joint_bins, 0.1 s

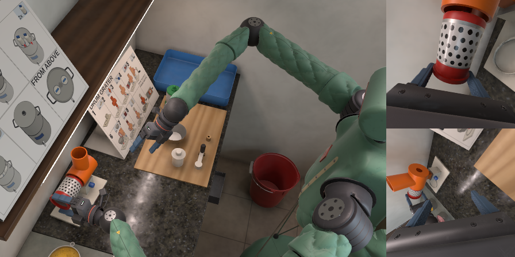R joints 94 27 -101 108 -113 48 -56, 777 120 195, 37 47 -80, -42 -68 -60, 95. L joints 43 57 -55 101 -15 -40 -6, 937 429 140, 99 6 -14, -14 0 -99, 77. Torso joints 641. Camera 356 923 1389, 19 -63 -76, -91 -40 10

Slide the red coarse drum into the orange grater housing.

128 128 128 128 128 128 128 220 128 127 128 128 128 127 128 147 128
